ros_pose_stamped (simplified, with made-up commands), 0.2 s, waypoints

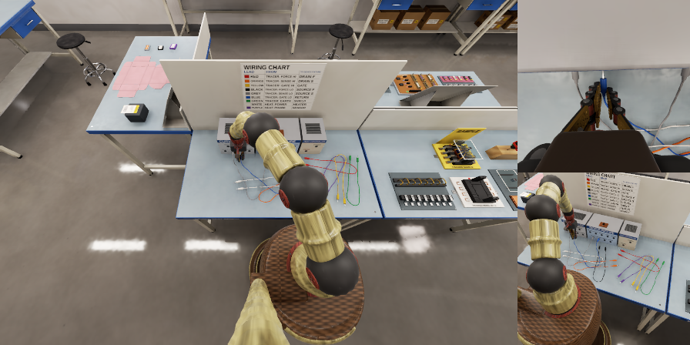R 665 309 49, 4 0 -100, 1 -100 0, 10. Base. Head 0 63. Camera 44 197 1084, 45 0 -90, 0 -100 0
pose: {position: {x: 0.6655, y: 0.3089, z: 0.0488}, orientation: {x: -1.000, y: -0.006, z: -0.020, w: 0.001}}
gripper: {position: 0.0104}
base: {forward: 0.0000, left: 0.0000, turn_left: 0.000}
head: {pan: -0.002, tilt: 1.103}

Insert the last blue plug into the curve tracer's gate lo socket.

pose: {position: {x: 0.6743, y: 0.3089, z: 0.0497}, orientation: {x: -1.000, y: -0.006, z: -0.015, w: 0.000}}
gripper: {position: 0.0000}
